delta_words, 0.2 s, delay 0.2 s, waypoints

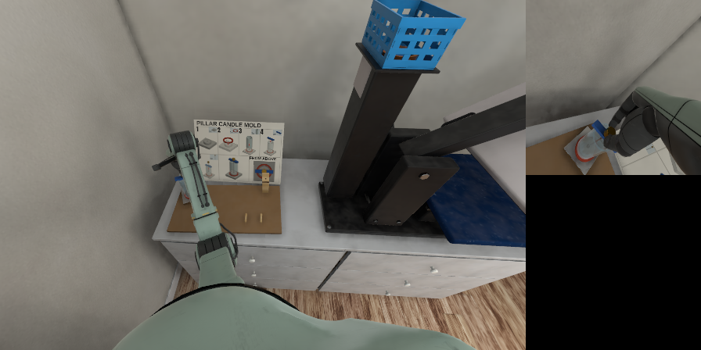R -335 638 578, 0 100 1, -59 -1 81, 7, tips 18 38 149, 21 73 150, 9 54 83, -14 50 74. Base. Camera 814, 0 75 66, 100 0 0

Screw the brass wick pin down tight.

R left 1 near 1 tipnear 1 cw 1 open 6t501496500i500505500m500500499r500500500 B500500500
